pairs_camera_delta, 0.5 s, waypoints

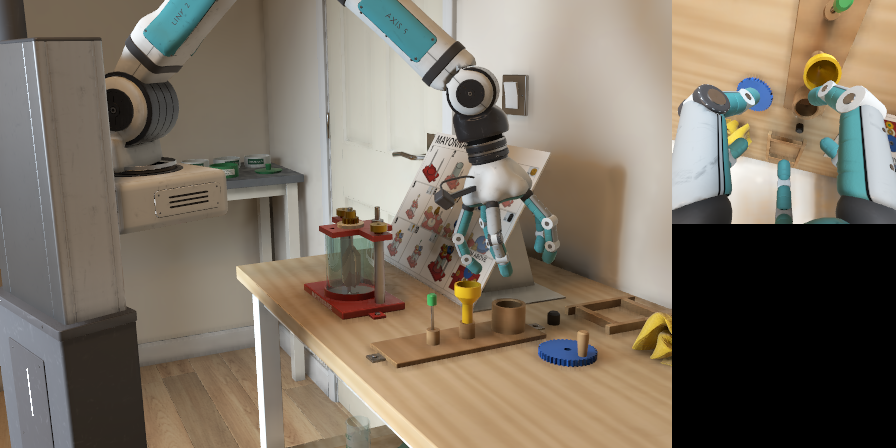R 265 48 1133, 26 95 15, 39 -25 89, 95, tips 0 -55 147, 53 -17 147, 33 45 147, -32 44 146, -53 -17 147. Base. Camera 1285, -3 -98 -22

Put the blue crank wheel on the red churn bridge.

position x=+72 y=+93 z=-45 rotation rx=+3.5 ry=-1.5 rz=+13.6 grip=+1 index index_x=+0 index_y=+0 index_z=+0 middle middle_x=+0 middle_y=+0 middle_z=+0 ring ring_x=+0 ring_y=+0 ring_z=+0 little little_x=+0 little_y=+0 little_z=+0 | base forward=+0 left=+0 turn_left=+0.0
